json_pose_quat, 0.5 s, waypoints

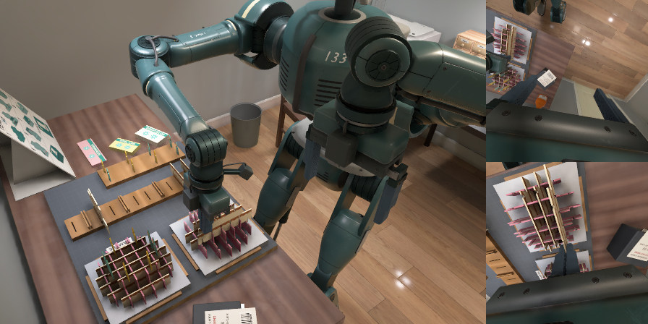R 445 11 119, 7 -1 -100, 16 99 0, 2. L 395 284 383, 0 0 -100, 0 100 0, 110. Base. Camera 778 477 771, -53 -56 -64, -73 69 0
{"right": {"position": [0.445, 0.011, 0.119], "rotation": [0.033, 0.079, 0.996, -0.005], "gripper": 0.002}, "left": {"position": [0.395, 0.284, 0.383], "rotation": [0.000, -0.001, 1.000, 0.000], "gripper": 0.110}, "base": [0.000, 0.000, 0.000]}

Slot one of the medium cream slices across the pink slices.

{"right": {"position": [0.445, 0.011, 0.106], "rotation": [0.035, 0.079, 0.996, -0.005], "gripper": 0.000}, "left": {"position": [0.395, 0.284, 0.382]}}
